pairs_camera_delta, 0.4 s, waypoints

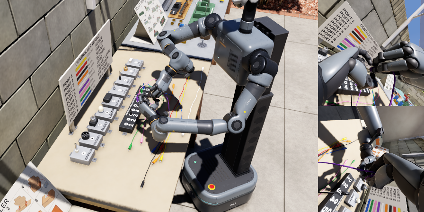R -28 -58 1745, -62 48 62, -22 65 -73, 4, tips 17 34 123, 24 55 124, 6 54 124, -14 43 56. L -45 -50 1767, 22 -67 71, 95 33 1, 14, tips 18 -23 108, 26 -65 109, 6 -44 74, -13 -40 66. Base. Camera 1361, 3 -75 -66

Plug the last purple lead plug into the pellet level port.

R: position x=+5 y=-3 z=-5 grip=-4 thumb thumb_x=+0 thumb_y=+10 thumb_z=-3 index index_x=+0 index_y=-5 index_z=-2 middle middle_x=+0 middle_y=-7 middle_z=-4 ring ring_x=+0 ring_y=+0 ring_z=+0 | L: position x=-13 y=+28 z=-18 grip=-5 thumb thumb_x=-1 thumb_y=-4 thumb_z=+0 index index_x=+0 index_y=+0 index_z=+0 middle middle_x=+0 middle_y=+0 middle_z=+0 ring ring_x=+0 ring_y=+0 ring_z=+0
